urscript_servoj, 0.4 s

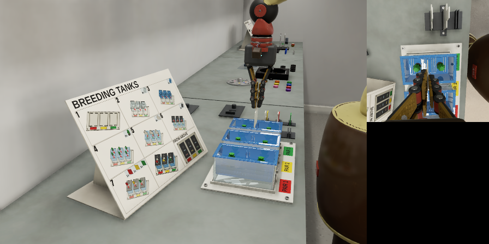R joints 9 -12 39 116 1 36 81, 401 -52 166, 0 1 -100, -100 1 0, 2. Torso joints 277. Base. Camera 315 1013 479, 28 -90 -34, -95 -30 -1
servoj([0.1514, -0.2022, 0.6858, 2.0331, 0.0212, 0.6234, 1.4161])
rq_move(252)
set_torso([0.277])
set_base([0.000, 0.000, 0.0000])

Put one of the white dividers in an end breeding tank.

servoj([0.1521, -0.1999, 0.6873, 2.0345, 0.0132, 0.6266, 1.4134])
rq_move(255)
